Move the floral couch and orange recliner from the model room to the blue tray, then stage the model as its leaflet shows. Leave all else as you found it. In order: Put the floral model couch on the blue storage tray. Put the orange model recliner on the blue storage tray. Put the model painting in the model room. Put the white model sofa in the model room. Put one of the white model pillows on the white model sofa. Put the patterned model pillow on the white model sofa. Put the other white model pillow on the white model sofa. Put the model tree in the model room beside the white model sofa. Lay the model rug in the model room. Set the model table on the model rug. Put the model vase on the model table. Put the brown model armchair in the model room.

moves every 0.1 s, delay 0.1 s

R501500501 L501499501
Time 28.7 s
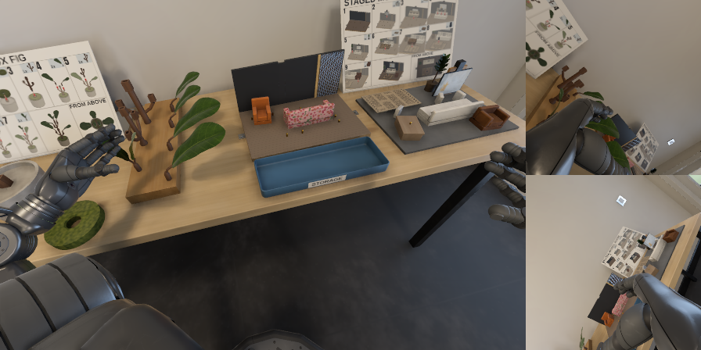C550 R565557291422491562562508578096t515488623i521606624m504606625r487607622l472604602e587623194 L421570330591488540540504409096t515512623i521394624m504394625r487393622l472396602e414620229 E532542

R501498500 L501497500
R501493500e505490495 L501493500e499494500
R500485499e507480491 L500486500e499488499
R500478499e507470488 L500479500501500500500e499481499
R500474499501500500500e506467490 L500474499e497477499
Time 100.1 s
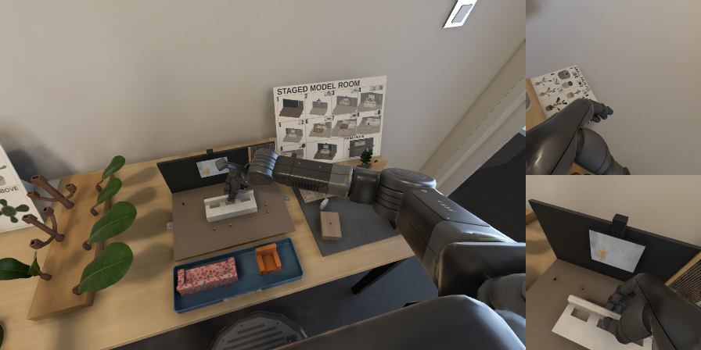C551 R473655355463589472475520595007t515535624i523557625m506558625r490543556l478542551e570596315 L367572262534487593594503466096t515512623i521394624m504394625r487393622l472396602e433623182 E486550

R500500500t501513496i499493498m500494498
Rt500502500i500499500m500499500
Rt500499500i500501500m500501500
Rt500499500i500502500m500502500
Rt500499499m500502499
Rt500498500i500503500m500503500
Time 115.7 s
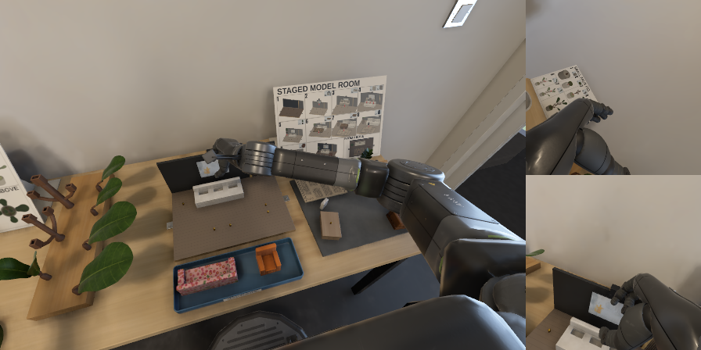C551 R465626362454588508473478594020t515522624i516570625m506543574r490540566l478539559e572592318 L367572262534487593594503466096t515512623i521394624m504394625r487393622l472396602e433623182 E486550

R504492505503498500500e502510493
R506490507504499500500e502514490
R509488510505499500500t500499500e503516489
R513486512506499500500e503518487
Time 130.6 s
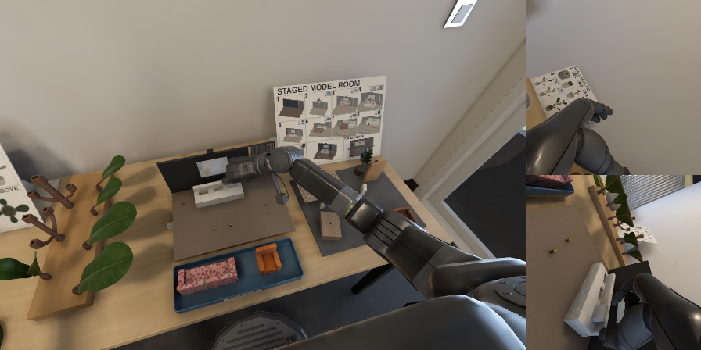C551 R478648366470584545406482472025t515518624i515572625m507545564r490542557l478541552e569613300 L367572262534487593594503466096t515512623i521394624m504394625r487393622l472396602e433623182 E486550

R560503490502487496500m500499507r500499506l501499504
R561505490501487496500m500500506r500500505
R562505490501487496500l500500502
R561505490501487496500r500500502
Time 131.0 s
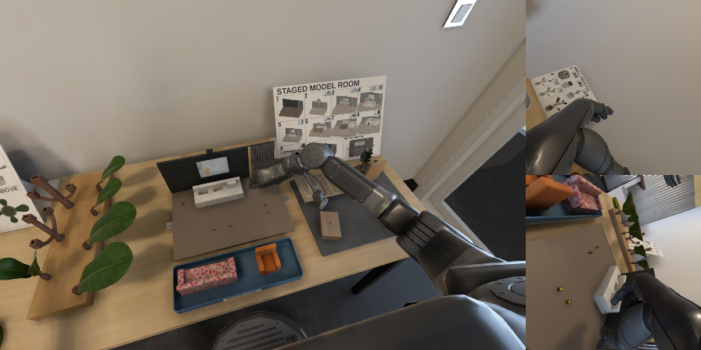C551 R503649361467585542411488455023t515520624i515573625m507543573r490540564l479540556e587609296 L366572262534487593594504466096t515512623i521394624m504394625r487393622l472396602e433623182 E486550

R561505490502487496500r500500502l500500502
R561506490501487496500r500500502
R561506490501487496500l500500502
R559505491501487496500
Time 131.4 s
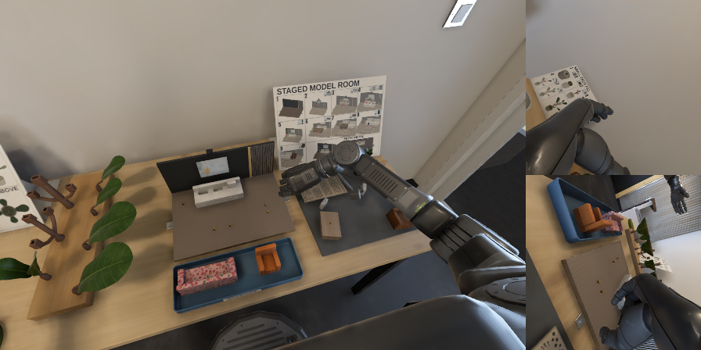C551 R523651357465585539419493442023t515520624i515573625m507543574r490540566l478540558e597605292 L366572262534487593594504466096t515512623i521394624m504394625r487393622l472396602e433623182 E486550

R554505491501488496500
R547504493501490496500
R540504494501492497500
R532503496501493497500
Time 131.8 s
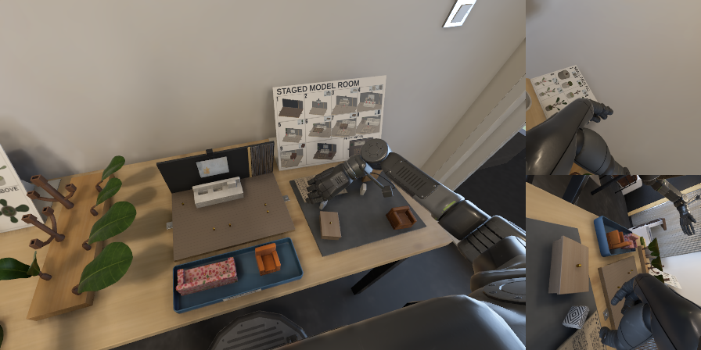C551 R544653354463586535428498430023t515520624i515573625m507543574r490540566l478540559e607599288 L366572262534487593594504466096t515512623i521394624m504394625r487393622l472396602e432623182 E486550

R524502496500495498500
R514501498500497498500
hold
hold
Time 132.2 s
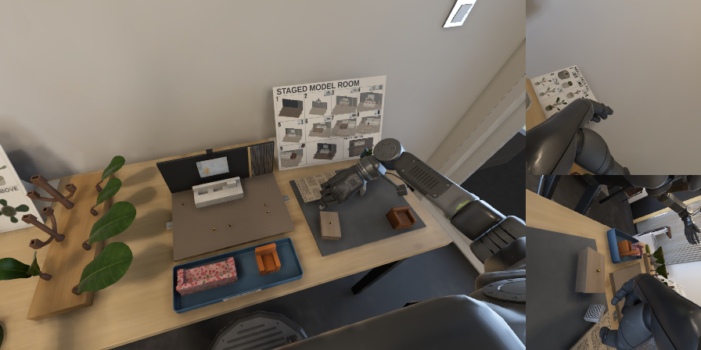C551 R551653352463587534432500427023t515520624i515573625m507543574r490540566l478540559e609597287 L366572262534487593594504466096t515512623i521394624m504394625r487393622l472396602e432623182 E486550

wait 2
R499500501
hold
R498501501
hold
R499500501
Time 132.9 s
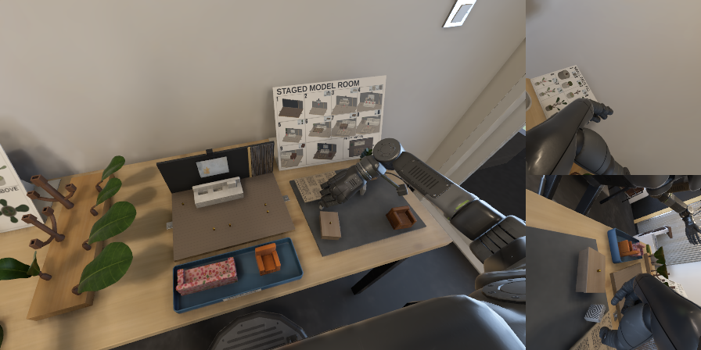C551 R550654352463587534432500427023t515520624i515573625m507543574r490540566l478540559e609597287 L366572262534487593594504466096t515512623i521394624m504394625r487393622l472396602e432623182 E486550

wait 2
R499506501500499500500
R499513500500497500500
R499516500
R499513500
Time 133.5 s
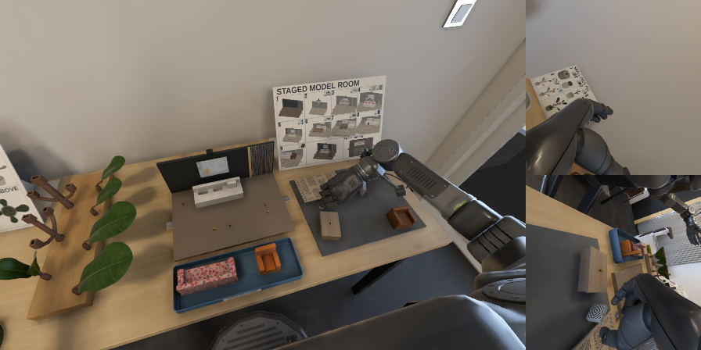C551 R550657352463587533433500425023t515520624i515573625m507543574r490540566l478540559e607599288 L366572262534487593594504466096t515512623i521394624m504394625r487393622l472396602e432623182 E486550

R499508501
hold
hold
hold
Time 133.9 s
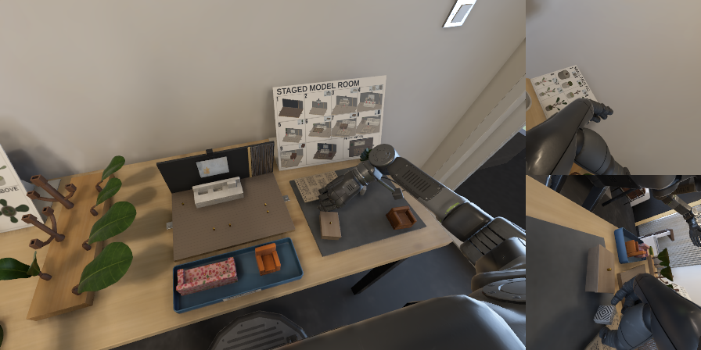C551 R550659352462587533434500425023t515520624i515573625m507543574r490540566l478540559e606600288 L366572262534487593594504466096t515512623i521394624m504394625r487393622l472396602e432623182 E486550

hold
Rt500502500i500497500
Rt500508500i500492500
Rt500506500i500494500
Rt501505499i501495499r500500499l501500500
Rt501508499i502491498m500500497r500500497l501500498
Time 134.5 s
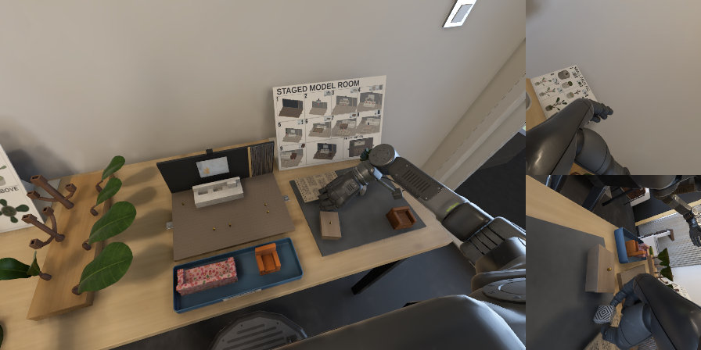C551 R550659352462587533434500425015t515525624i515568625m507543574r490540566l478540559e606600288 L366572262534487593594504466096t515512623i521394624m504394625r487393622l472396602e432623182 E486550

Rt501512498i502488497
Rm500500497r500500497l501500497
Rt501513497i501489497m500500497r500500497
Ri501488497m500500497l500500498
Rm500500497r500500497l500500498
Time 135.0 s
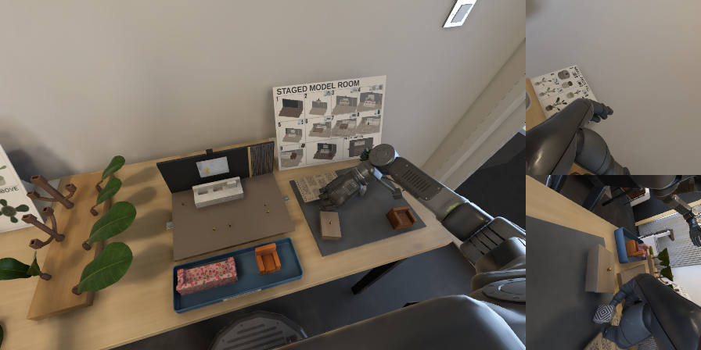C551 R550659352463587533434500425013t515526624i515566625m507543569r490540562l479540556e606600288 L366572262534487593594504466096t515512623i521394624m504394625r487393622l472396602e432623182 E486550

Rm500500497l500500498
Rt501512497m500500497r500501497l500501498
R500494501e504495501
R499484501m500501497r500501498l500501498e507491501
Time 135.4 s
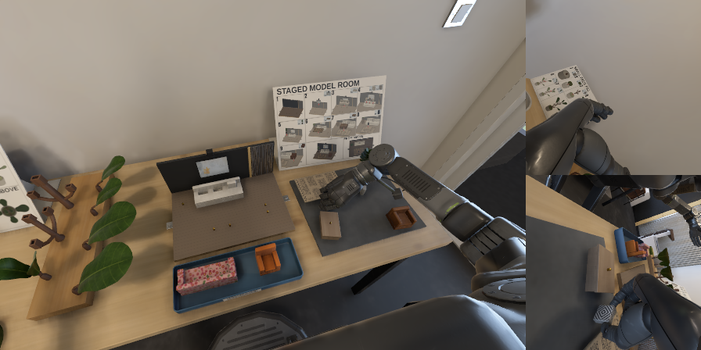C551 R550659352463587533434500425013t515527624i515567625m507543566r490540559l479540554e606600288 L366572262534487593594504466096t515512623i521394624m504394625r487393622l472396602e432623182 E486550

R490477501501502500500
R474479501502505501500
R457485502503508501500m500501499r499501499l500501499
R447490502504510501500
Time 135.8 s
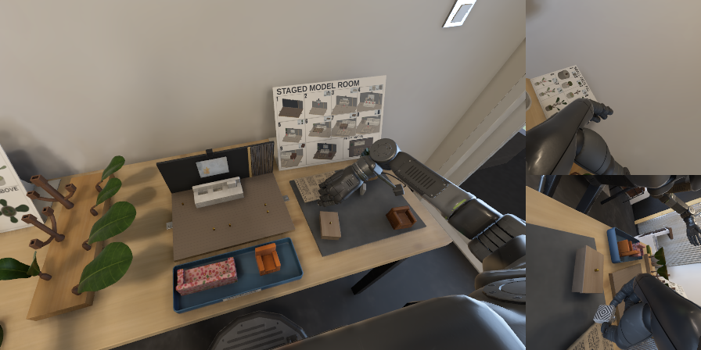C551 R546653352463586535432501427014t515527624i515567625m507544563r490541557l478541552e608597288 L366571262534487593594504466096t515512623i521394624m504394625r487393622l472396602e432623182 E486550

R442493503505511501500
R441495502505511501500r500501499
R440495502506511501500
R440495502506511501500
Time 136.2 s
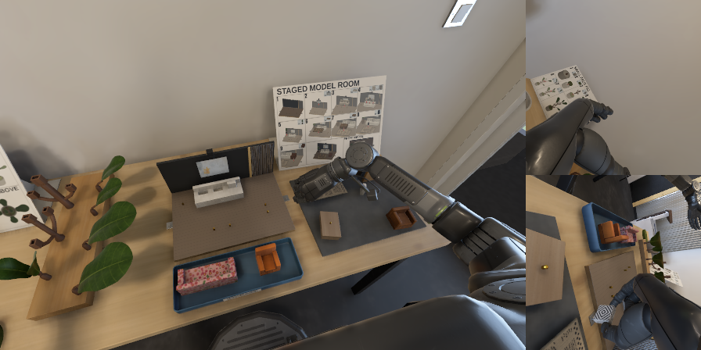C551 R527650353468584544423504437014t515527624i515567625m507545562r490542556l478542551e603602289 L366572262534487593594504466096t515512623i521394624m504394625r487393622l472396602e432623182 E486550

R441495502505511501500
R441494502505511501500
R441494502505511501500
R440495502506511501500
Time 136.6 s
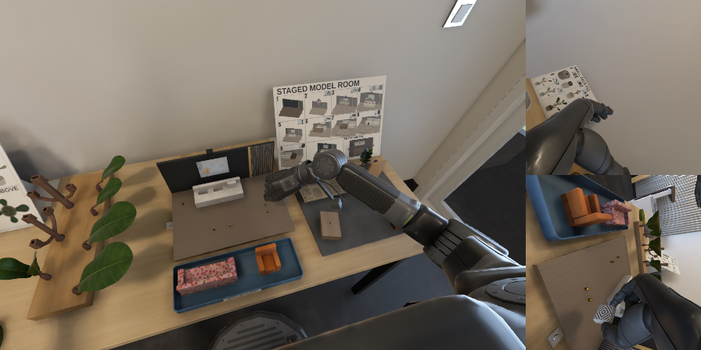C551 R502648354475580555414508450014t515527624i515567625m507545562r490542556l478542551e589610293 L366572262534487593594504466096t515512623i521394624m504394625r487393622l472396602e433623182 E486550

R440495503506511502500
R441495502505511501500
R444495502505511501500
R447496502505510501500
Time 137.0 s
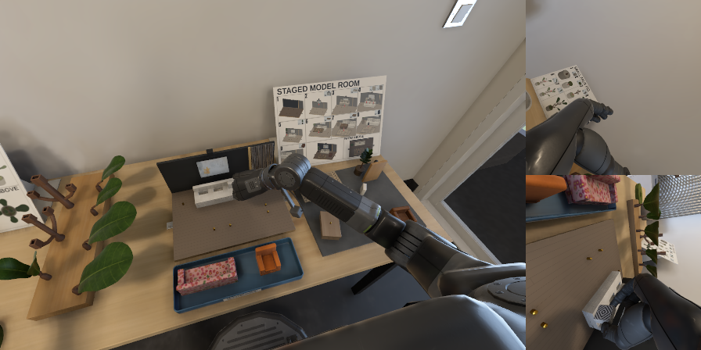C551 R483646355481576563408509462014t515527624i515567625m507545562r490542556l478542551e576615295 L367572262534487593594503466096t515512623i521394624m504394625r487393622l472396602e433623182 E486550

R456500504504509501500
R466504507503507500500
R478509511502504500500
R489511514
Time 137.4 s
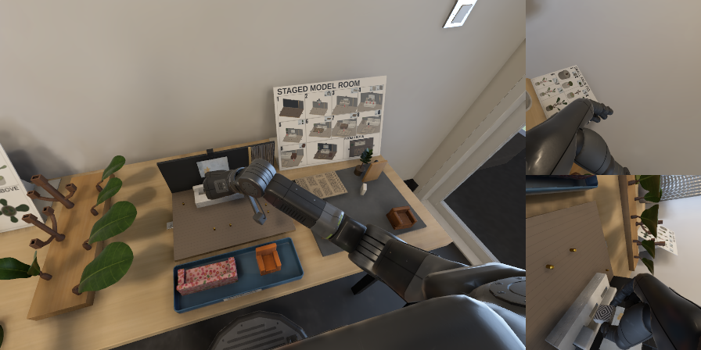C551 R465645357489572568404510474014t515527624i515567625m507545562r490542556l478542551e559619295 L367572262534487593594503466096t515512623i521394624m504394625r487393622l472396602e433623182 E486550

R496509513
hold
R500501503
hold
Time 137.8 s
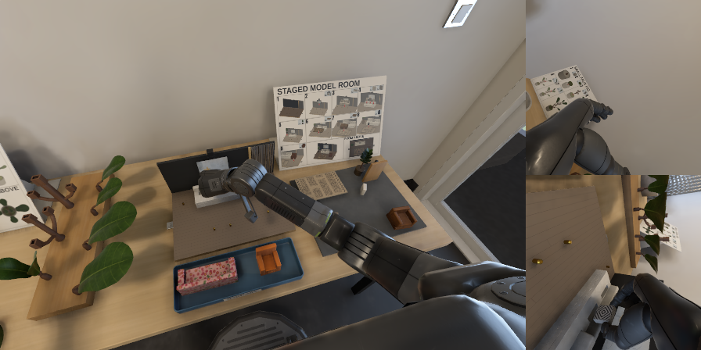C551 R462649361489571569404510475014t515527624i515567625m507545562r490542556l478542551e555618296 L367572262534487593594503466096t515512623i521394624m504394625r487393622l472396602e433623182 E486550

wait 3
R502499501
hold
hold
R502500500
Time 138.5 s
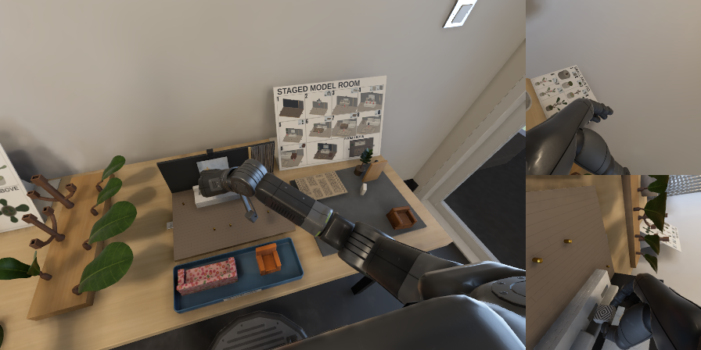C551 R462648361489571569404510475014t515527624i515567625m507545562r490542556l478542551e555618296 L367572262534487593594503466096t515512623i521394624m504394625r487393622l472396602e433623182 E486550

hold
hold
R500500501
R500501502
R499503503500500499500
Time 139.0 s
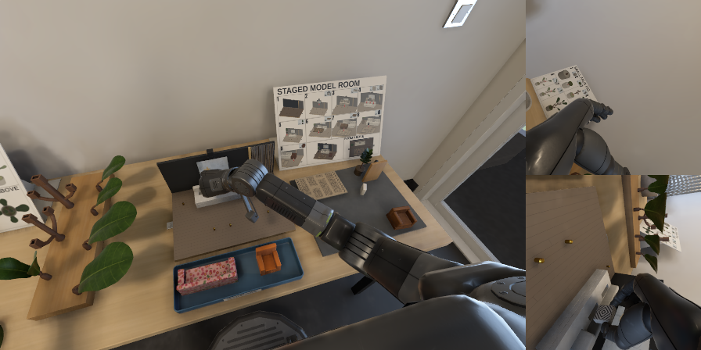C551 R462648361489571569404510475014t515527624i515567625m507545562r490542556l478542551e555619296 L367572262534487593594503466096t515512623i521394624m504394625r487393622l472396602e433623182 E486550

R499504503
R499504503500499499500
R500504503
R501503502
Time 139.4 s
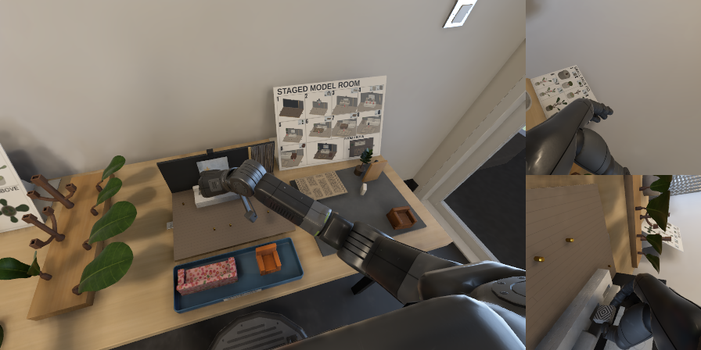C551 R462650361490571569404511475014t515527624i515567625m507545562r490542556l478542551e554618296 L367572262534487593594503466096t515512623i521394624m504394625r487393622l472396602e433623182 E486550

R501503500500500500500
hold
R500501499
R500500499
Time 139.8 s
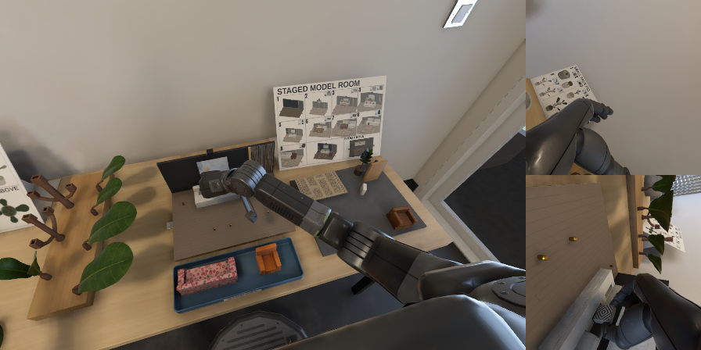C551 R462651361490571569404512474014t515527624i515567625m507545562r490542556l478542551e554618296 L367572262534487593594503466096t515512623i521394624m504394625r487393622l472396602e433623182 E486550

R500500498
hold
R501500501497500500500
R501501503494500500500
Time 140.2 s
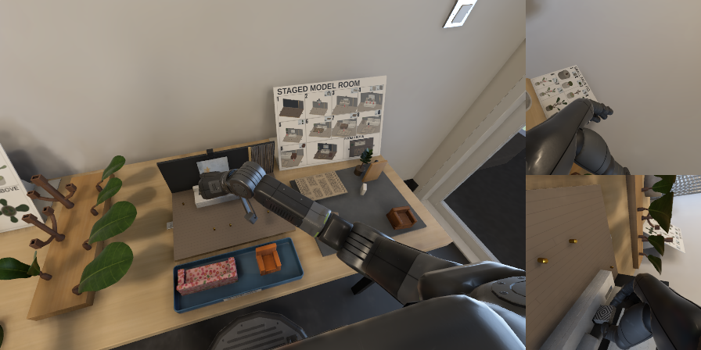C551 R462651361490571569404511474014t515527624i515567625m507545562r490542556l478542551e554618296 L367572262534487593594503466096t515512623i521394624m504394625r487393622l472396602e433623182 E486550

R501500505490499501500
R501501506487499502500
R502502508486499502500
R502503507486500502500
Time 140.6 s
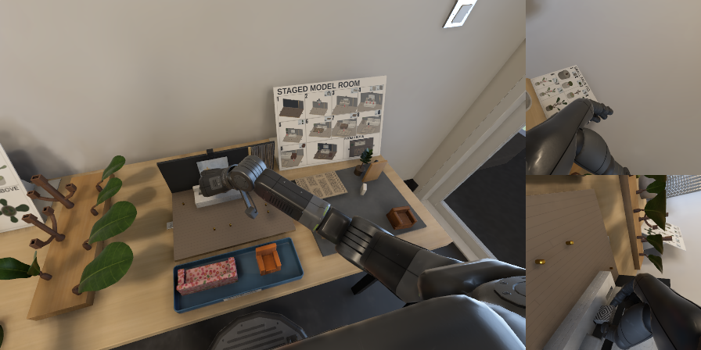C551 R462652362489578561404508472014t515527624i515567625m507545562r490542556l478542551e553616299 L367572262534487593594503466096t515512623i521394624m504394625r487393622l472396602e433623182 E486550

R502503506489500502500
R501502503493500501500
hold
R500501501499500500500
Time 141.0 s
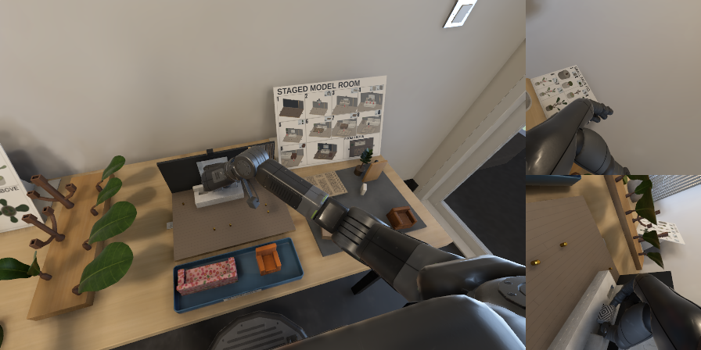C551 R462653363487586549404502472014t515527624i515567625m507545562r490542556l478542551e551613302 L367572262534487593594503466096t515512623i521394624m504394625r487393622l472396602e433623182 E486550

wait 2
R501501501t500509498i502491498
Rt500503499i501497499
Rt500499500i500501500
Rt500499500
Rt500498500i500502500
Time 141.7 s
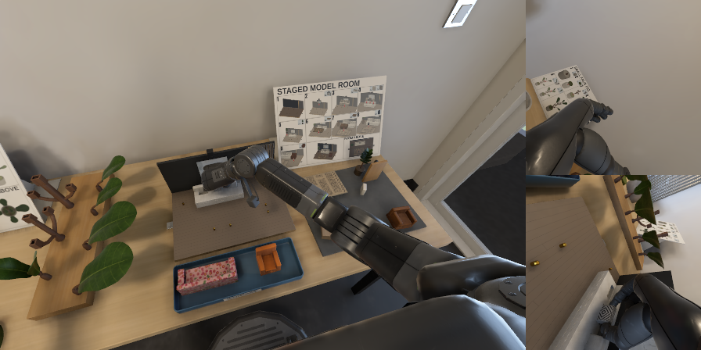C551 R462653363487586549404501472016t515526624i515567625m507545562r490542556l478542551e551613302 L367572262534487593594503466096t515512623i521394624m504394625r487393622l472396602e433623182 E486550

Rt500498500i500502500
Rt500497500i500503500
Rt500497500
Rt500496500i500501500
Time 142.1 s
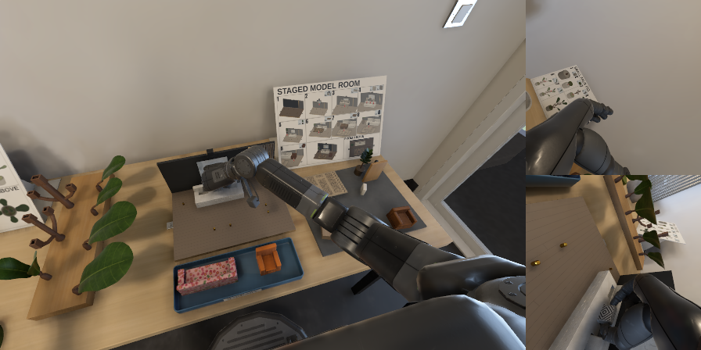C551 R462653363487586549404501472019t515524624i515571625m507545562r490542556l478542551e551613302 L367572262534487593594503466096t515512623i521394624m504394625r487393622l472396602e433623182 E486550

hold
hold
hold
hold
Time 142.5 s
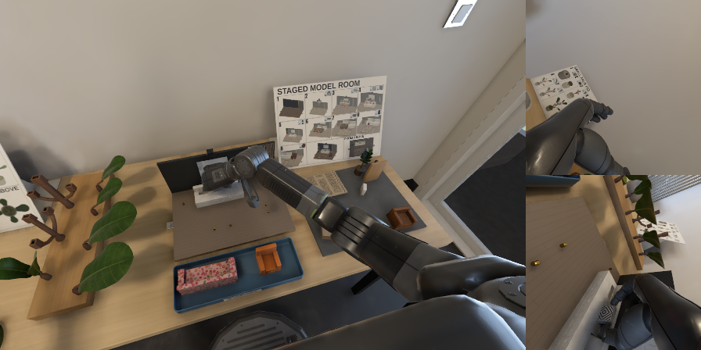C551 R462653363487586549404501472021t515522624i515571625m507545562r490542556l478542551e551613302 L367572262534487593594503466096t515512623i521394624m504394625r487393622l472396602e433623182 E486550

R501489501
R504479501500501500500
R515477502500507500500m500499502r500499501l500499501e511502497
R529485501500514500500t500501500m500499505r500498503l500500503
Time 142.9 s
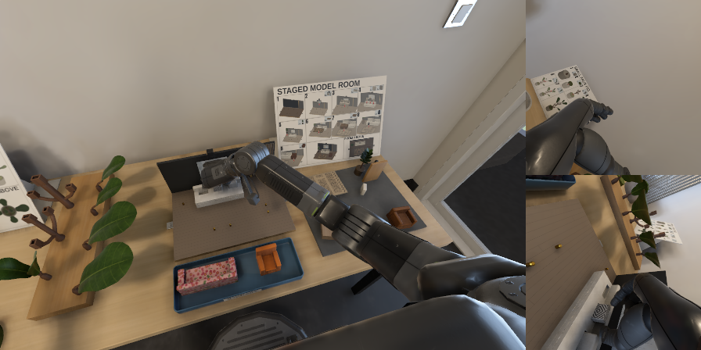C551 R463649363487586549404502473022t515521624i515571625m507545562r490542556l478542551e552613303 L367572262534487593594503466096t515512623i521394624m504394625r487393622l472396602e433623182 E486550

R539495501500519500500i500501500m500499506r500498506l501498505
R542499501501521500500m500500506l500499503
R542502502501522500500m499500506l501498504
R542503502501522500500m499500505r500500502
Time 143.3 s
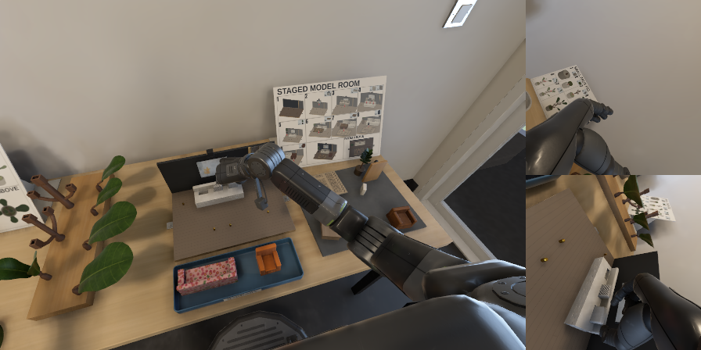C551 R477647364499586551400502496021t515522624i515572625m507544570r490540562l478540556e560617298 L367572262534487593594504466096t515512623i521394624m504394625r487393622l472396602e433623182 E486550

R542503503501521500500m500500502r500500502l501499503
R542503502501521500500m500500502r500500502
R543503503501521499500r500500502l500500502
R543503502501522499500r500500502l500500501
